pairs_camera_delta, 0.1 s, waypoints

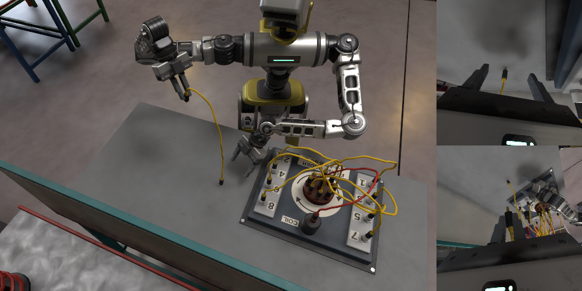R -107 -165 907, 35 81 48, 78 -53 34, 15. L 88 83 1129, -44 75 50, 53 66 -53, 84. Base. Camera 1033, -5 -59 -80

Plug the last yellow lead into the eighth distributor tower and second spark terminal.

R: position x=+1 y=+0 z=-1 rotation rx=-0.1 ry=+0.0 rz=+0.0 grip=-15 | L: position x=+0 y=+0 z=-1 rotation rx=-0.2 ry=+0.2 rz=-0.2
